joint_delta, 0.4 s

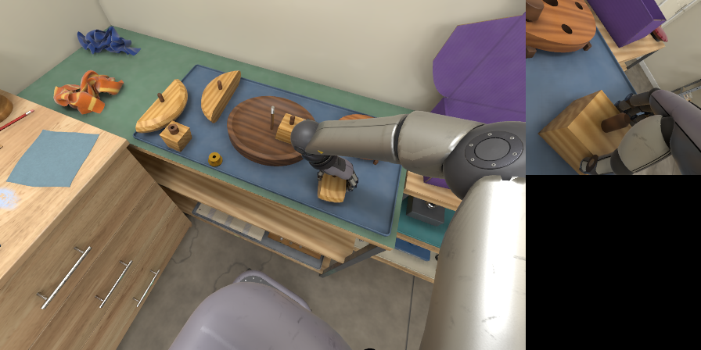R joints 112 -7 48 90 99 82 -26, 458 28 53, 0 -1 -100, 37 -93 0, 58, tips 13 5 105, 18 75 106, 3 75 105, -11 75 102. Torso joints 752. Base. Head 32 61. Camera 107 34 607, 41 26 -87, 53 -85 0

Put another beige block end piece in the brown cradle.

R563530540516547549480485t501522498i500488500m500493500r500497500
